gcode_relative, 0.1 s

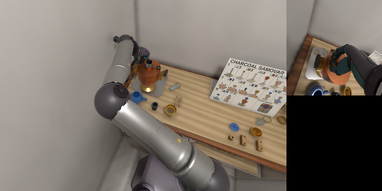R 569 409 255, 0 -1 -100, 95 -32 0, 24, tips 14 26 124, 25 65 126, 6 65 125, -10 41 57, -22 41 52. Base. Camera 5 181 858, 48 18 -86, 35 -94 0

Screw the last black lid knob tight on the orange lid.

G91 G1 X0.3 Y0.2 Z-0.5 A0.2 B0.5 C9.4 S28.7
